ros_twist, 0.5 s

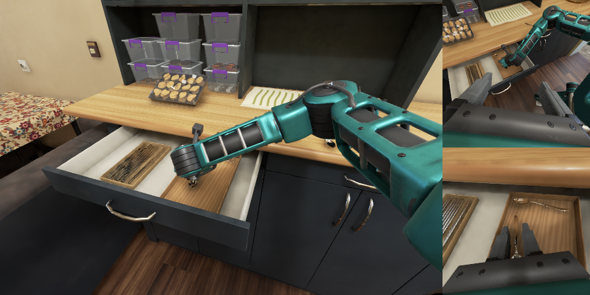R 593 -189 843, 69 -31 -65, -41 -91 0, 26. L 383 95 1194, 22 -75 -63, -97 -17 -14, 94. Camera 119 -40 1243, 74 -37 -57, -45 -89 0

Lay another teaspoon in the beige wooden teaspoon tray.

right_twist: {linear: {x: -0.069, y: -0.087, z: 0.176}, angular: {x: 0.00, y: 0.00, z: -0.05}}
right_gripper: {position: 0.051}
left_twist: {linear: {x: 0.000, y: 0.000, z: 0.000}, angular: {x: 0.00, y: 0.00, z: 0.00}}
left_gripper: {position: 0.094}
